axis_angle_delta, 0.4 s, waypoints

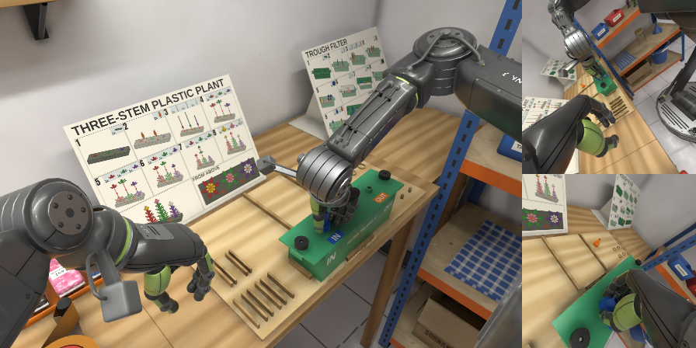R 408 -138 113, 0 -1 -100, 38 -93 1, 20, tips 15 28 124, 22 64 125, 4 64 125, -13 58 121, -27 60 109. L 389 184 201, -1 0 -100, -1 100 0, 20, tips 15 -30 124, 24 -64 126, 6 -65 126, -10 -40 66, -21 -39 60. Base. Camera 110 300 614, 59 -54 -60, -67 -74 0

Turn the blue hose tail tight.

right position: 0.0 -0.1 0.4; rotation: 0.00 0.00 1.00 32.9; gripper: 3.3; thumb: 0.0 -0.8 0.0; index: 0.0 0.8 0.0; middle: 0.0 0.7 0.0; ring: 0.0 0.9 0.0; little: -0.1 1.3 0.0
left position: 0.0 0.0 0.0; rotation: 0.93 0.29 0.23 0.1; gripper: 2.0; thumb: 0.0 0.0 0.0; index: 0.0 0.1 0.0; middle: 0.0 0.0 0.0; ring: 0.0 0.0 0.0; little: 0.0 0.0 0.0
base: 0.0 0.0 0.0
